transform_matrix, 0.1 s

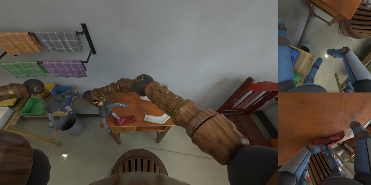R 442 169 32, -22 -58 -78, -54 -60 59, 0, tips 0 -10 178, 116 0 177, 0 9 180, -115 0 177. L 447 517 143, -2 -8 -100, -27 -96 8, 28, tips 0 24 179, 146 0 157, 0 -24 179, -144 0 160. Base. Head 0 55. Camera 100 -4 862, 58 0 -81, 0 -100 0
right matrix: 0.813 -0.537 -0.225 0.442 -0.555 -0.599 -0.578 0.169 0.175 0.595 -0.784 0.032; gripper: 0.000; thumb: 0.000 -0.010 0.178; index: 0.116 0.000 0.177; middle: 0.000 0.009 0.180; ring: -0.115 0.000 0.177
left matrix: 0.962 -0.273 -0.020 0.447 -0.273 -0.958 -0.081 0.517 0.003 0.084 -0.996 0.143; gripper: 0.028; thumb: 0.000 0.024 0.179; index: 0.146 0.000 0.157; middle: 0.000 -0.024 0.179; ring: -0.144 0.000 0.160
base: 0.000 0.000 0.000
head: -0.002 0.951

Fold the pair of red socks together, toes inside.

right matrix: 0.813 -0.538 -0.223 0.442 -0.555 -0.599 -0.577 0.170 0.177 0.593 -0.785 0.032; thumb: 0.000 -0.005 0.175; index: 0.124 0.000 0.173; middle: 0.000 -0.003 0.172; ring: -0.123 0.000 0.173
left matrix: 0.962 -0.272 -0.020 0.447 -0.273 -0.959 -0.081 0.517 0.003 0.084 -0.996 0.143; ring: -0.146 0.000 0.157
